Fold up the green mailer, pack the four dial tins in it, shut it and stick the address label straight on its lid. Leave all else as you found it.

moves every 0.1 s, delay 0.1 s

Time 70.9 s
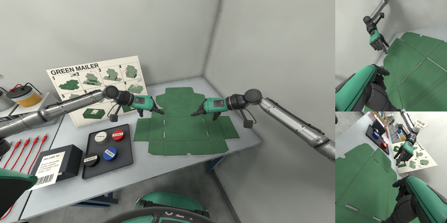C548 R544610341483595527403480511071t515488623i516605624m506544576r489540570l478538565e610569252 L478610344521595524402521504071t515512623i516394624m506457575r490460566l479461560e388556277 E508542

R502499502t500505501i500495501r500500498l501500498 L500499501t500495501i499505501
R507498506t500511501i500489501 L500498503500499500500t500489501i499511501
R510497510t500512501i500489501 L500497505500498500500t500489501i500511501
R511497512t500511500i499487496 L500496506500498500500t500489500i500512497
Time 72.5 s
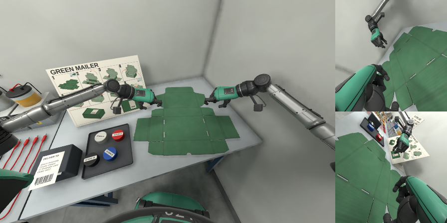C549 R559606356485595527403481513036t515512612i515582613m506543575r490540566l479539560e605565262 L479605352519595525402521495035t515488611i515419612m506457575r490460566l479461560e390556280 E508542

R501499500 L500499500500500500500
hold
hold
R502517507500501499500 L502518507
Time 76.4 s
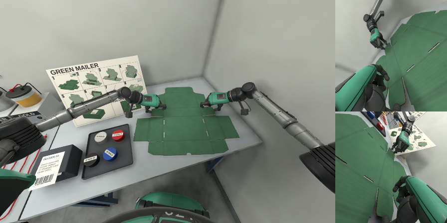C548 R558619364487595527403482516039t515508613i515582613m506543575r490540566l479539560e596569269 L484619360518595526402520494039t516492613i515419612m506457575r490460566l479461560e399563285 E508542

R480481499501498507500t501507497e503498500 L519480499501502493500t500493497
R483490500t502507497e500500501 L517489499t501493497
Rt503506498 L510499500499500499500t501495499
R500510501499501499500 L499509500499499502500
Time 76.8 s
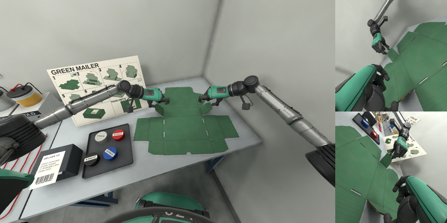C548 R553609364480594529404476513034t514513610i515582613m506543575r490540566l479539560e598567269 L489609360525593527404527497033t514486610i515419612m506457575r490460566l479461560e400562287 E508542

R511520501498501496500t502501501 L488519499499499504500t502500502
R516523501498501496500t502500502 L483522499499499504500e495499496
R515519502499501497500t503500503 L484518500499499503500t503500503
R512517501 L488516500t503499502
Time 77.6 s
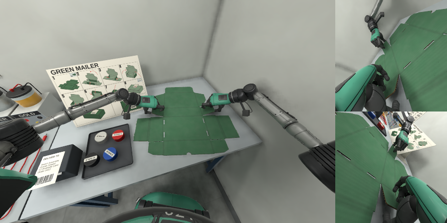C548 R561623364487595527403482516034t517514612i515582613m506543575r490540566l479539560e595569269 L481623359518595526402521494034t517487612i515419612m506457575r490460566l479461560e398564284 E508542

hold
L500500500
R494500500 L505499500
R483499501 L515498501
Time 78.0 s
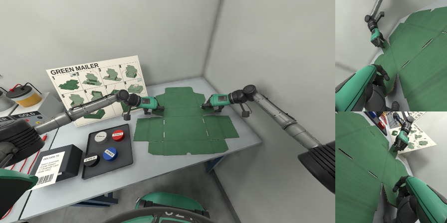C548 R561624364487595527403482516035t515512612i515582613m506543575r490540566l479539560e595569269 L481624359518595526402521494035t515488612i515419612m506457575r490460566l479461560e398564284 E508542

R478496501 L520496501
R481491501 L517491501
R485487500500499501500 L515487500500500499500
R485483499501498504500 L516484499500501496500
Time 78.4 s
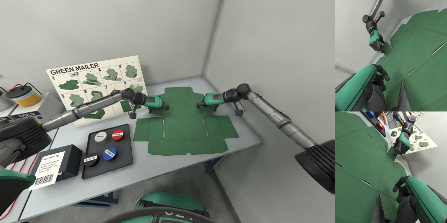C548 R553621365487595527403482516036t515511612i515582613m506543575r490540566l479539560e594570269 L488621360519595526402521494036t515489612i515419612m506457575r490460566l479461560e402565287 E508542

R481482498502498509500 L519482499501502491500
R478484498502497514500 L521483499502503486500
R477486498503496517500 L523487499502504483500e508514498
R477491497504495518500 L524493499502505483500
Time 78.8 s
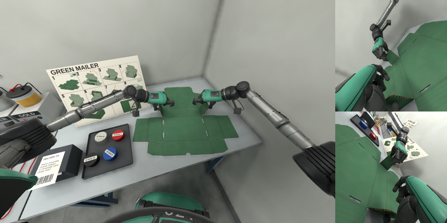C548 R544614364471591529406467511037t515511612i515582613m506543575r490540566l479539560e593571269 L497614359534590527407536498036t515489612i515419612m506457575r490460566l479461560e403566287 E508542

R478498497504495518500 L523498499502505482500
R481503497503496518500t501502499 L519504499502505482500
R485507498503496517500 L514509498502504483500
R488511498503497514500 L510511498502503486500
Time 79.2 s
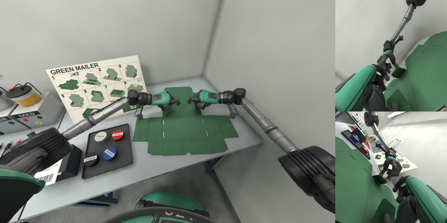C549 R534613363447579531418443502036t515512612i515582613m506543575r490540566l479539560e587576269 L507613359558577526419559506036t515489612i515419612m506457575r490460566l479461560e411576285 E508542

R491511499502498509500 L508511499501502491500t500498500
R494509499 L506509500
R500501500499500497500e505496500 L501502500500499503500
R507489501498502489500e520492495 L494489501499497511500
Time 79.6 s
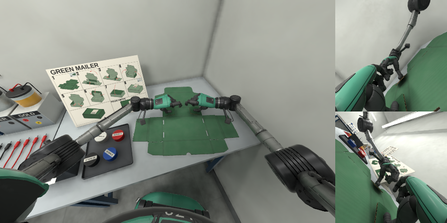C549 R531617362438572531424435499035t515513611i515582613m506543575r490540566l479539560e581579271 L510616359566571525426567508034t515487612i515419612m506457575r490460566l479461560e418583283 E508542

R513482502497504484500t500499501 L487481501498496516500t501501500
R518483502497505482500 L481482501498495518500
R523490502496505482500 L476489501498495518500t500502500e474465509
R527494503496505482500 L473494501498495517500
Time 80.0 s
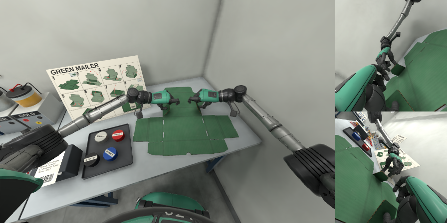C548 R538611364458586531411455506036t515512612i515582613m506543575r490540566l479539560e590574269 L503611359546585527412548502034t516487612i515419612m506457575r490460566l479461560e408573286 E508542

R523496490497502486500 L478496490498496514500
R514495468499497492500 L489494469498498510500
R508495452500494495500 L496494454499499507500
R508496447500494497500e532496464 L496497448500499505500
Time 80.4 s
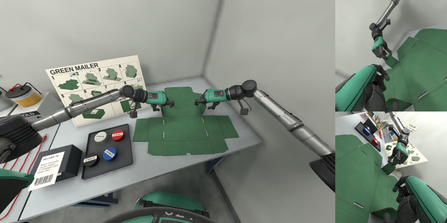C549 R547609355474593528405471508036t515512612i515582613m506543575r490540566l479539560e600570264 L495609350528592526405530496035t515488612i515419612m506457575r490460566l479461560e398562285 E508542

R511502448499495497500 L492503450499499504500
R516511451499496498500 L487511452499500503500
R519517454499498498500 L484517454499500503500
R521518455499499498500 L482519454499499503500
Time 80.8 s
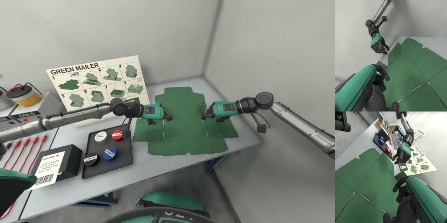C548 R552612333477594526403476502036t515512612i515582613m506543575r490540566l479539560e613568247 L490612329523594527403525495035t515488612i515419612m506457575r490460566l479461560e387556276 E508542

R522518456499499498500 L482519455499499503500
R522519457499499498500 L482519456499500502500
R516519467499499498500 L486519467499500502500
R507518485 L493518484
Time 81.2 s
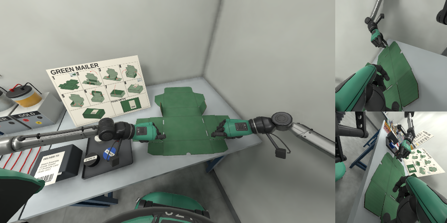C548 R562620315481595526402480501036t515512612i515582613m506543575r490540566l479539560e621562231 L482620310519595526402521494035t515488612i515419612m506457575r490460566l479461560e379551265 E508542

R501514497 L499514497
R500507501 L500507501
hold
L500501500
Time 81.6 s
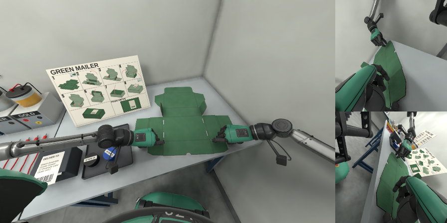C549 R562624313481595525402480501035t516513611i515582613m506543575r490540566l479539560e621561228 L481624308518595526402520494035t515488611i515419612m506457575r490460566l479461560e379552263 E508542

hold
Rt500498500 Lt501501501
Re496509497
Re492518494
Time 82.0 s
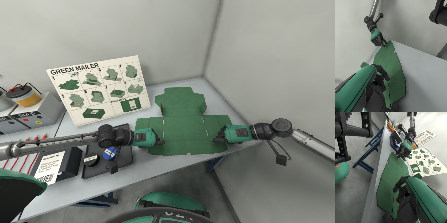C548 R562625313481595525402480501035t515513611i515582613m506543575r490540566l479539560e621561228 L482624308518595526402520494035t514488611i515419612m506457575r490460566l479461560e379552263 E508542

Rt500498501e490522493 Lt501501501
Re488524493
Rt500498501e485525493
R499501501t500497501e483526493
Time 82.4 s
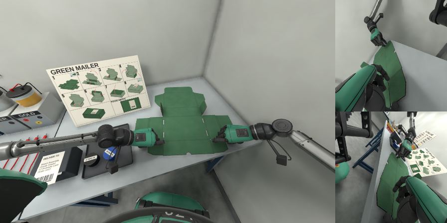C548 R562624313481595525402480501035t515512611i515582613m506543575r490540566l479539560e617569225 L482624308518595526402520494035t515488612i515419612m506457575r490460566l479461560e379552263 E508542

Re482526495
hold
Lt502502501
hold
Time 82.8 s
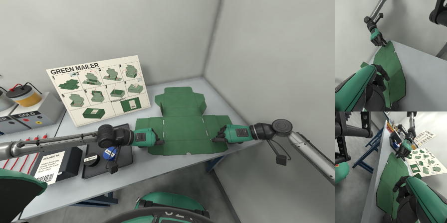C548 R562624313481595525402480501036t515512612i515582613m506543575r490540566l479539560e611578223 L482624308518595526402520494035t515488612i515419612m506457575r490460566l479461560e379552263 E508542

hold
R493501500 L505502500
R487501500 L510502500e505505507
R488501499500502501500 L507503505500502500500
R493502498500505501500t501501501 L502503512500505499500
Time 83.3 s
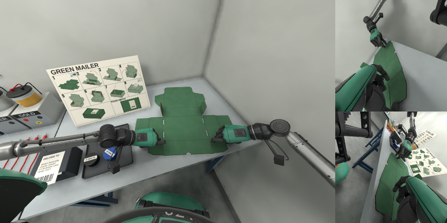C548 R560624313482595525402481501038t514510612i515582613m506543575r490540566l479539560e611579223 L483624308517595526402520494037t515489612i515419612m506457575r490460566l479461560e380553265 E508542

R494503497500506501500t502503500 L499503516500507499500t500498500
R494503497499506501500t504504500 L499503516500507499500
R494501498499504501500t505505499 L501501511t499498500
R495497498 L502497504t498498501
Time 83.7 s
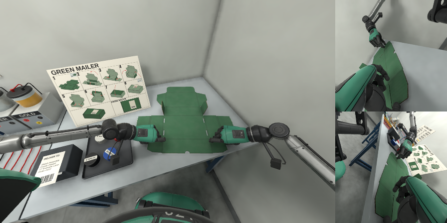C548 R559624312484595527402481509039t512509613i515582613m506543575r490540566l479539560e611578220 L483624314519595524402519502037t517490611i515419612m506457575r490460566l479461560e381552268 E508542

R495490499t505506499 L504490501
R494482500500500502500t502506498 L507482500500501498500t498496500
R490476500501499504500 L511475499500501496500t499494499
R486475500501499507500t500507497 L514473499500502493500t499493498
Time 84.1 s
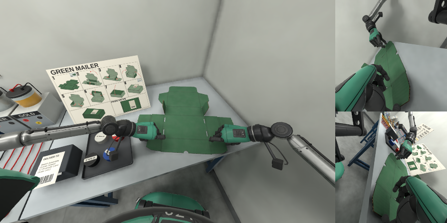C548 R558620311484595527402481510039t517509613i515582613m506543575r490540566l479539560e612577219 L483621314520595524402519503040t515493614i515419612m506457575r490460566l479461560e381551268 E508542

R482478500500499507500 L518476498500502493500t500491497
R481484501500499506500t500508497 L519483499500501494500t500490496
R486494501t500506498 L514493500t500490496
R496504501499500501500 L506504501499500499500t501493498
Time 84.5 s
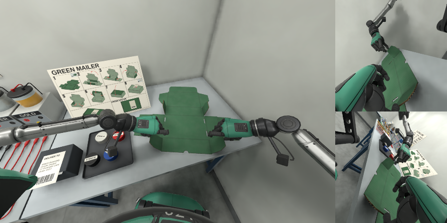C548 R552610312477593528404474508034t515514610i515582613m506543575r490540566l479539560e613577222 L488610314526593524404526505036t513489612i515419612m506457575r490460566l479461560e381550269 E508542

R507514501499501498500t501501501 L495514501500499502500t502497500
R515521500499501496500t501500502 L486521501500499504500t502500502
R517520500499501496500t501500503 L484521502499499504500t503501504
R515516501t502500503 L487517502
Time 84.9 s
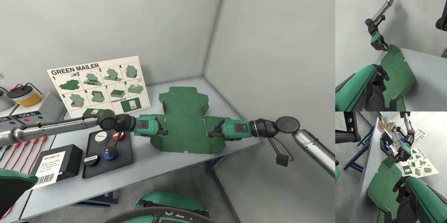C548 R555613312481594527403478509034t515514609i515582613m506543575r490540566l479539560e613576221 L485613314522594525403522504032t513485608i515419612m506457575r490460566l479461560e380550268 E508542

R511519501 L490519501500500501500t504499502
R507524499t500498501 L493524500t501502501
R503517498t499498500 L496517499t500503500
R501506500 L498506500t499503500
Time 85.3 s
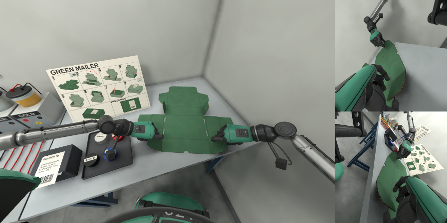C548 R560622311482595527403479510034t516514612i515582613m506543575r490540566l479539560e612577219 L481622314520595524402520504032t517485612i515419612m506457575r490460566l479461560e380551267 E508542

R500500500500500499500 Lt499502500
R500500500 L500500500t499501500
hold
R498500500 L502499499
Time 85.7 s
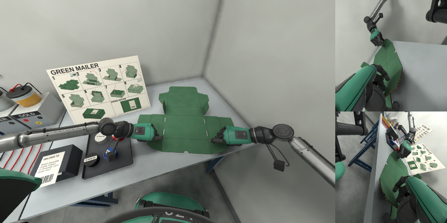C548 R560624311483595527403480510035t515512612i515582613m506543575r490540566l479539560e612578218 L480624314520595524402520503035t516488612i515419612m506457575r490460566l479461560e380551267 E508542

R489499499 L511499498
R480497499 L519498498500499500500e507506511
R481493500 L519494498
R485489501500499501500 L516488499500500499500
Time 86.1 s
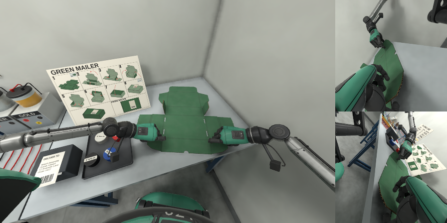C548 R556623311483595527403480510036t515512612i515582613m506543575r490540566l479539560e611579219 L484624314520595524402520503035t515488612i515419612m506457575r490460566l479461560e382553269 E508542

R485485500500499503500 L516484498500501497500
R483483500501498506500 L517483498500501494500
R480483500502497511500 L520483498501503488500
R478484500502496516500 L522484497501504484500
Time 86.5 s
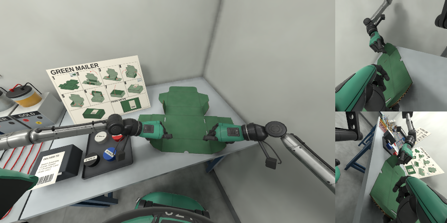C548 R549617311479594527403476508036t515511612i515582613m506543575r490540566l479539560e610580221 L492617313524594524403524503036t515489612i515419612m506457575r490460566l479461560e384554272 E508542

R477489500502496518500 L523490497500504482500t500499500
R477495500503496518500 L523496497500505482500
R480501500503496518500 L520502497501505482500
R483505499503496518500 L517506498501504482500
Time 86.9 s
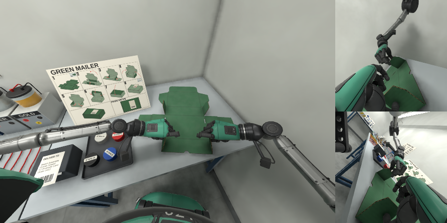C548 R538612311455585528412453501036t515511612i515582613m506543575r490540566l479539560e604586221 L502612312548585522413547510036t515489612i515419612m506457575r490460566l479461560e386560271 E508542

R487509499502496516500 L513509498501503484500
R490511500501497512500t500501500 L509511498501503488500
R493510500501498506500t500501500 L506510499500502493500
R497507500500500501500 L504507499500500499500
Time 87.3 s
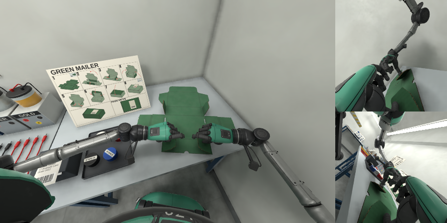C548 R532615311435571528425434495036t515512612i515582613m506543575r490540566l479539560e596593221 L508615311567571519426566515035t515488612i515419612m506457575r490460566l479461560e392576264 E508542

R503495501499502493500 L499495500500498507500
R509485500498504485500 L492484502500497514500e483458525
R516482500498504482500 L484481503500496518500e481445528
R521486500497504482500 L478486503499495518500e484446521
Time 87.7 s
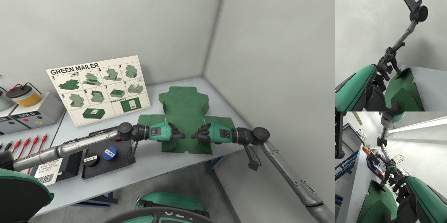C548 R533614311443577528419441497035t515513612i515582613m506543575r490540566l479539560e599591221 L508614311561577520421559513035t515488612i515419612m506457575r490460566l479461560e390569268 E508542

R525492500497505482500t500499500 L475491503499495517500
R526493500498505482500 L474491505499495518500
R519478501498504483500 L481477509498496518500
R511463501499503483500 L490463518497496518500
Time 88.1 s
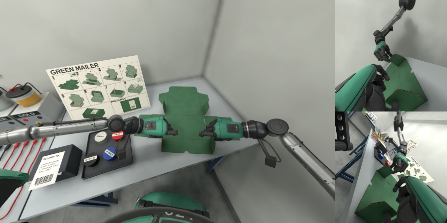C549 R544610311468590528407465505036t515512612i515582613m506543575r490540566l479539560e609581221 L497610312537590523407536507035t515488612i515419612m506457575r490460566l479461560e384550274 E508542

R506468498501502486500 L496467535495498515500
R503482495503501490500 L499479550492500511500
R502490495504500493500 L501487556490502508500
R502492494505499493500 L501490556490502506500
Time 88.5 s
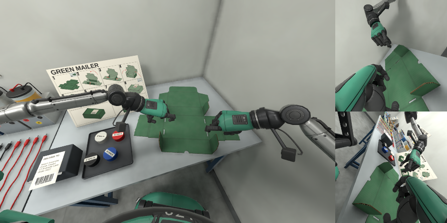C548 R548598310488595530402485508036t515512612i515582613m506543575r490540566l479539560e616572225 L493598326515597518401515503035t515488612i515419612m506457575r490460566l479461560e389545283 E508542

R503492493505499493500 L501491556491502506500e538498534
R503492493504500494500 L501490556492502507500e544495534
R503492494504500494500 L501491555492502507500e549494532
R502493494504499494500 L501493551492501506500e552493528
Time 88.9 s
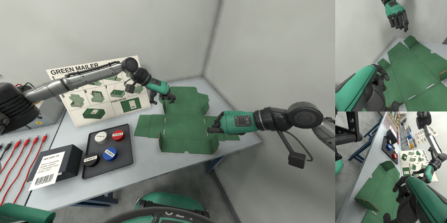C548 R549594308497593536400494507036t515512612i515582613m506543575r490540566l479539560e618568223 L493594351506600503400506505035t515488612i515419612m506457575r490460566l479461560e405545297 E508542

R501495496503499496500 L500495534495500504500
L499497513499500502500
hold
hold
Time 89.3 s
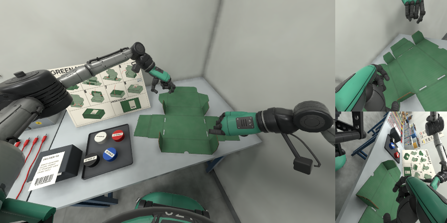C549 R550592306503591540400500506036t515512612i515582613m506543575r490540566l479539560e619565221 L493592365500600494400501506035t515488612i515419612m506457575r490460566l479461560e421543305 E508542

hold
hold
L500501501
L500501501
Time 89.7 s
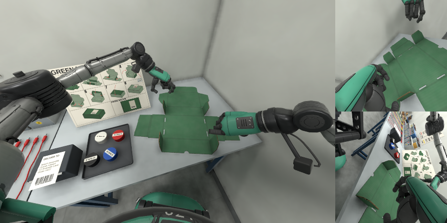C548 R550592306502591540400500506036t515512612i515582613m506543575r490540566l479539560e620565222 L493592365500600495400500506035t515488612i515419612m506457575r490460566l479461560e421543305 E508542

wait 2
Lt500501500i500499501
Lt501504505i501495507m500500508
Lt502511510i503486511m499492527
Lt498518511i505480510m499465546
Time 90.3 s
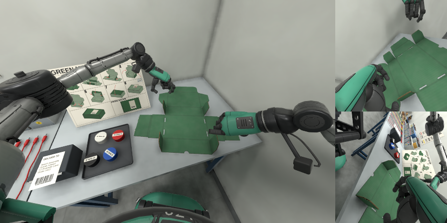C548 R550592306502592540400500506036t515512612i515582613m506543575r490540566l479539560e620566222 L493592365500600495400500506037t515489613i515417615m506457576r490460566l479461560e421543305 E508542

Lt501519507i505482505m500443541
Lt500514502i504492501m501452524
Lt501506499i504497500m501470504
Lt499502499m501486499
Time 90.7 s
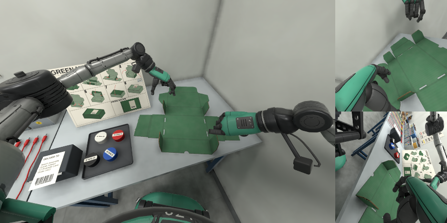C548 R550592306502592540400500506036t515512612i515582613m506543575r490540566l479539560e620566222 L493592365500600495400500506094t516510624i521395624m506408626r490460566l479461560e421543305 E508542

hold
Lm500495500
Rt501498503i500502504m500500503
Rt502492508i502510509m499503519
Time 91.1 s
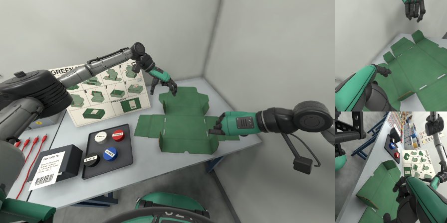C548 R550592306502592540400500506036t515512612i515582613m506543575r490540566l479539560e620566222 L493592365500600495400500506096t515512623i523394624m506394625r490460566l479461560e421543305 E508542

Rt500485511i503518511m498524541
Rt500480508i508519507m500547544
Rt500485504i506510503m501559530
Rt500491501i505502501m502537511
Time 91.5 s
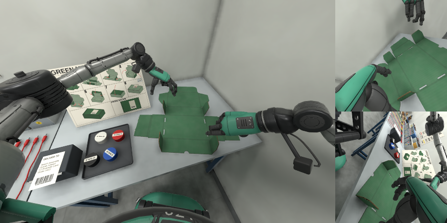C548 R550592306502592540400500506080t516494623i520603624m505574620r490540566l479539560e620566222 L493592365500600495400500506096t515512623i523394624m506393625r490460566l479461560e421543305 E508542

Rt499496500i502502500m501521502
hold
Rm500505500
hold
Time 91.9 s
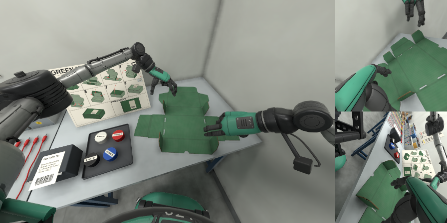C548 R550592306502592540400500506096t515488623i524606624m506605626r490540566l479539560e620566222 L493592365500600495400500506096t515512623i523394624m506393625r490460566l479461560e421543305 E508542

R500501499t500506501i500495501m500499499 L500501499t500494501i500502500m500502500
R502510498504500500500t500510501i500492501m500495499 L500510499t500489501i500505501m500505500
R503521497510500499500t500509501i500493501 L499520499t500490501i500505501m500505500
R503524497511500499500t500507500i500495500m500494500 L499523499t500492501i500508501m500505500
R501520498510499500500t500506500i500495500m500494500 L500520499t500493500m500505500
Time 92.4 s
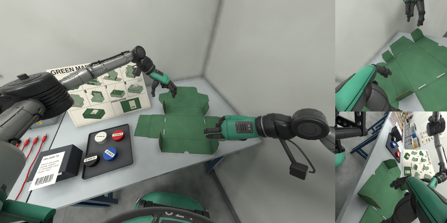C548 R551597306503589546400500506089t515496624i524598625m506602625r490540566l479539560e620564217 L493597365500600495400500506090t515503624i523398625m506397625r490460566l479461560e421545305 E508542

R500516499508500500500t500506500m500494501 L500516499t500493500i500505500m500505500
R500514499506500499500t500507500i500495500m500494500 L500513500i500504500m500505500
R500512499505500499500t500507500i500495500m500494500 L500511500t500494500i500504500m500505500
R500510499505500500500t500506500i500495500m500495500 L500510500t500493500i500504500m500505500
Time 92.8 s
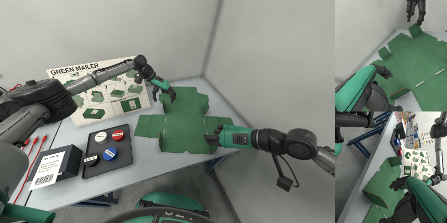C548 R551604306503582557400500506076t515503624i524593625m506595625r490540566l479539560e619564210 L493604365500600495400500506075t515495624i523406626m506403625r490460566l479461560e422548305 E508542

R500509499505500500500t500506500i500495500m500495500 L500509500i500504500m500505500
R500510499504500500500t500505500i500495500m500495500 L500508500t500495500i500504500m500505500
R500510499504500500500t500505500i500495500m500495500 L500509500t500496500i500504500m500505500
R500509499504500499500t500504500i500495500m500495500 L500509500t500496500i500504500m500505500
